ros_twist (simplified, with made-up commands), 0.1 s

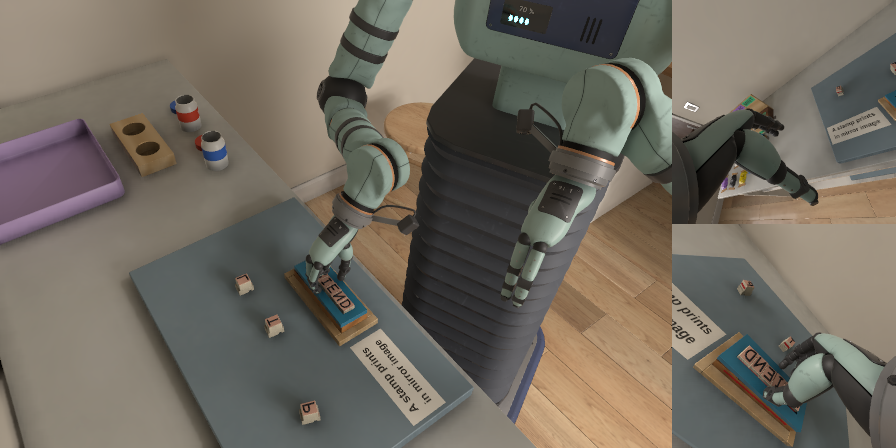R 411 -164 76, 0 1 -100, 92 -39 0, 20, tips 13 17 105, 13 62 105, 5 37 62. L 392 100 260, 0 0 -100, -100 0 0, 81, tips 13 10 103, 18 -89 104, 3 -90 105. Base. Camera 843 122 735, -59 -37 -71, -53 85 0

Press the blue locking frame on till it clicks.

right_twist: {linear: {x: -0.014, y: 0.005, z: 0.164}, angular: {x: 0.00, y: 0.00, z: 0.00}}
right_gripper: {position: 0.039}
right_thumb: {thumb_x: 0.002, thumb_y: -0.050, thumb_z: 0.000}
right_index: {index_x: 0.000, index_y: 0.054, index_z: -0.002}
right_middle: {middle_x: 0.000, middle_y: 0.000, middle_z: 0.000}
left_twist: {linear: {x: 0.000, y: 0.000, z: 0.000}, angular: {x: 0.00, y: 0.00, z: 0.00}}
left_gripper: {position: 0.081}
left_thumb: {thumb_x: 0.000, thumb_y: 0.000, thumb_z: 0.000}
left_index: {index_x: 0.000, index_y: 0.000, index_z: 0.000}
left_middle: {middle_x: 0.000, middle_y: 0.000, middle_z: 0.000}
cmd_vel: {linear: {x: 0.000, y: 0.000}, angular: {z: 0.00}}
